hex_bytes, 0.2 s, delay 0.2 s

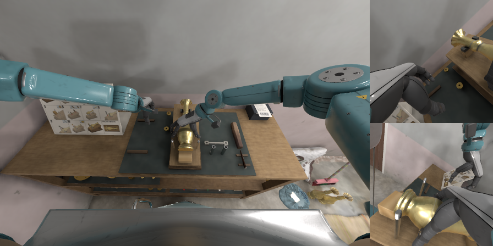R 1 491 309, -5 98 -18, -99 -3 10, 96, tips 14 -16 121, 24 104 125, 6 106 125. L -167 443 386, 0 100 0, -1 0 -100, 60, tips 15 -9 124, 24 -84 125, 6 -84 125. Base. Head 0 52. Camera 643, 0 79 61, 100 0 0

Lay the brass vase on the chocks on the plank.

80C8007E580080080000080083380C7F97D180F8017DB7F88007FB7E2800800800616800800800800800800800800800800800800800800
